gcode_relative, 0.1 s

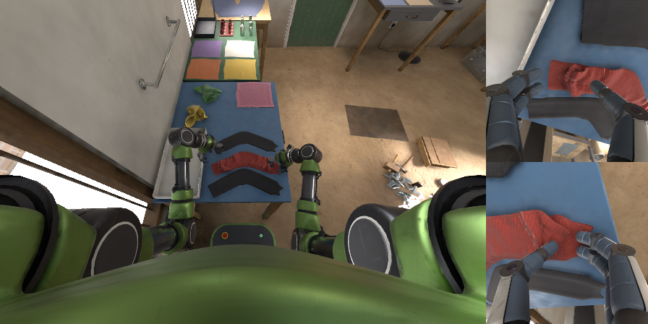R 466 -179 781, 6 17 -98, -35 -92 -18, 24, tips 0 -21 145, 12 21 147, -12 20 147. L 497 152 852, 4 -8 -100, 47 -88 9, 66, tips 0 42 146, 12 -41 147, -12 -41 147. Base. Head 0 63. Camera 96 0 1575, 45 0 -89, 0 -100 0

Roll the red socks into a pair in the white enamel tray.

T1 G91 G1 X0.1 Y0.2 Z-1.3 A-1.7 B0.8 C0.0 S25.0
T2 G91 G1 X0.0 Y0.0 Z0.0 A0.0 B0.0 C0.0 S66.1
